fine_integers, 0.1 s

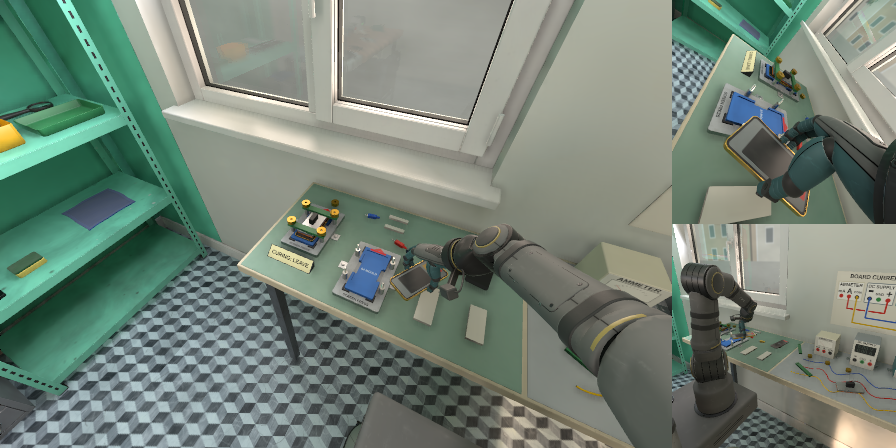R 392 179 93, -1 0 -100, 55 83 -1, 54, tips 13 4 105, 18 71 105, 4 72 105. Base. Head 26 45. Camera 12 194 593, 63 31 -71, 44 -90 0
39155,17928,9258,-9004,-30004,107,5424,1290,438,10452,1816,7091,10498,362,7154,10480,0,0,0,4587,7940

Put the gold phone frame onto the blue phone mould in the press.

39922,24270,9532,-2301,-31366,9,3930,1369,1834,10464,1789,6187,10426,360,6687,10423,-3,0,0,4568,7938
